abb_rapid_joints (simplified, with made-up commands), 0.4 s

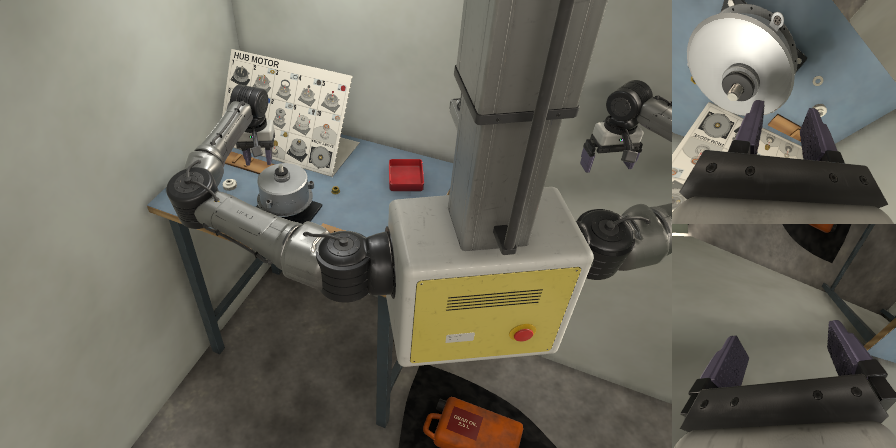R joints 101 82 -91 118 96 -98 37, 400 -434 1021, 0 0 -100, 0 100 0, 94. L joints 87 56 -81 82 87 -96 20, 581 421 984, 0 0 -100, 8 100 0, 45. Torso joints 272. Base. Camera -668 272 1922, 72 -3 -69, -8 -100 -4
T_ROB_R: MoveAbsJ [100.7,81.7,-90.6,117.9,96.0,-98.1,36.6], v10, fine, tool0;
T_ROB_R: g_MoveTo 94.0;
T_ROB_L: MoveAbsJ [86.9,56.3,-80.6,81.6,87.1,-96.2,20.1], v10, fine, tool0;
T_ROB_L: g_MoveTo 44.6;
Set_torso [271.8];
Set_base [0.0,0.0,0.0];

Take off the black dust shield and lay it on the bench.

T_ROB_R: MoveAbsJ [100.7,81.7,-90.6,117.9,96.1,-98.1,36.6], v10, fine, tool0;
T_ROB_L: MoveAbsJ [86.1,55.0,-80.0,89.7,87.8,-96.7,29.5], v150, fine, tool0;
Set_base [-0.1,0.0,0.0];
